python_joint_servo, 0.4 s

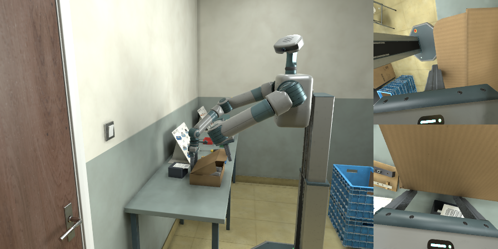R joints 71 21 -109 67 81 -58 53, 665 -164 50, 2 0 -100, 1 100 0, 120. L joints 60 4 -90 94 76 -90 0, 397 -99 151, -29 0 -96, 96 -1 -29, 0. Torso joints 939. Base. Camera 299 1650 775, 22 -95 -21, -98 -22 -1
right.servo_j([1.233, 0.374, -1.910, 1.176, 1.414, -1.017, 0.917])
right.gripper.move(0.120)
left.servo_j([1.041, 0.074, -1.573, 1.647, 1.333, -1.568, -0.004])
left.gripper.move(0.000)
torso.move(0.939)
base.move(0.000, 0.000, 0.000)

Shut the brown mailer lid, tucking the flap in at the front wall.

right.servo_j([1.234, 0.378, -1.916, 1.203, 1.411, -1.021, 0.928])
left.servo_j([1.038, 0.061, -1.576, 1.524, 1.310, -1.540, -0.102])
